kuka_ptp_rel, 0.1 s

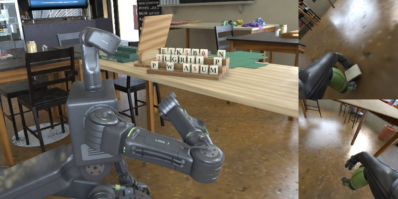R joints 76 31 -75 133 -136 98 -72, 402 -19 594, 6 33 -94, 99 -16 1, 30, tips 15 24 124, 23 69 125, 6 69 125, -10 40 66, -21 39 59. L joints 5 35 -79 47 -41 -37 151, 226 391 18, 1 1 -100, -83 -55 -2, 52, tips 15 -13 124, 24 -80 125, 7 -80 125, -10 -40 66, -21 -39 59. Torso joints 8. Base. Camera 56 -1023 1127, 16 94 -32, 98 -18 -4

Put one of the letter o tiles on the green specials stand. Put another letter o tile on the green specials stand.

R: GRIP(30.6)
L: PTP_REL {A1 0.12, A2 -0.42, A3 0.01, A4 -0.84, A5 -0.33, A6 0.35, A7 0.37}
L: GRIP(52.2)
